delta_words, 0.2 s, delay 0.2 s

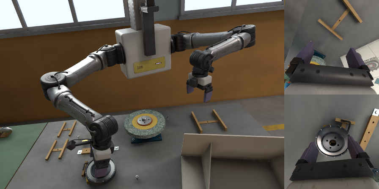R -221 553 467, -32 95 -4, -39 -10 91, 85. L 230 448 747, 0 100 1, 53 0 -85, 94. Base. Camera 627, -4 49 87, 100 9 0

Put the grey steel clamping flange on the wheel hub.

R down 3 away 1 tipaway 0 L right 0 tipaway 0 B500500500
